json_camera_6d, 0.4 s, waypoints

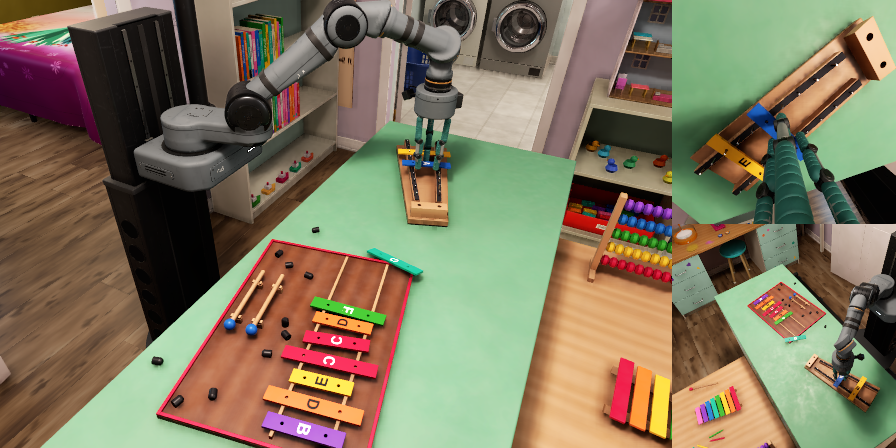R 240 -164 1271, -2 82 58, -10 57 -81, 37. Base. Camera 665, 2 -81 -58
{"arm": {"position": [0.240, -0.164, 1.271], "rotation": [0.995, 0.072, -0.073, -0.101, 0.573, -0.813], "gripper": 0.037}, "base": [0.000, 0.000, 0.000]}

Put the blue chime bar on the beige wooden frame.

{"arm": {"position": [0.240, -0.156, 1.277], "rotation": [0.995, 0.072, -0.074, -0.102, 0.574, -0.813], "gripper": 0.031}, "base": [0.000, 0.000, 0.000]}
